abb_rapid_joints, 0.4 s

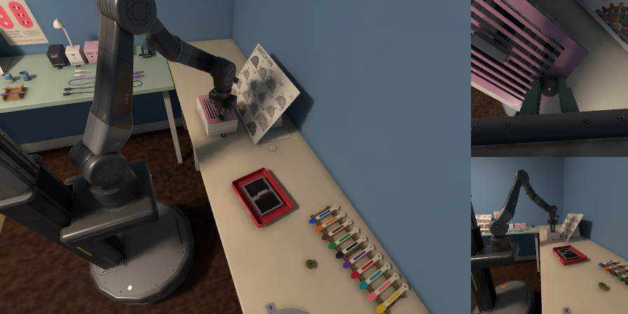R joints -29 38 85 0 56 169, 530 185 95, 0 0 -100, 64 -77 0, 24. Torso joints 411. Base. Camera 265 -517 749, 28 56 -78, 93 -37 7
MoveAbsJ [-28.9,38.3,85.5,0.0,56.1,169.0], vmax, fine, tool0;
g_MoveTo 24.0;
Set_torso [411.3];
Set_base [0.0,0.0,0.0];

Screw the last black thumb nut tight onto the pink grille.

MoveAbsJ [-28.8,38.3,85.5,0.0,56.0,169.0], vmax, fine, tool0;
g_MoveTo 37.0;
Set_base [0.0,0.2,0.0];
